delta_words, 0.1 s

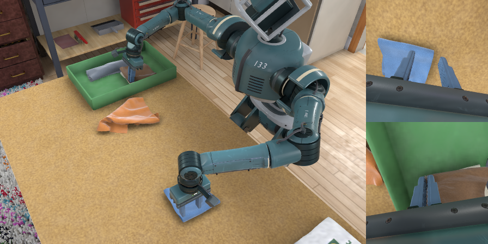R -236 954 1299, -16 98 -11, -57 0 82, 5. L 29 908 577, 3 100 2, -86 3 -51, 46. Base. Camera 999, 0 69 73, 100 -1 0

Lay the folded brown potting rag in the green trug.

R left 2 up 4 tipaway 0 close 1 L right 0 B500500500
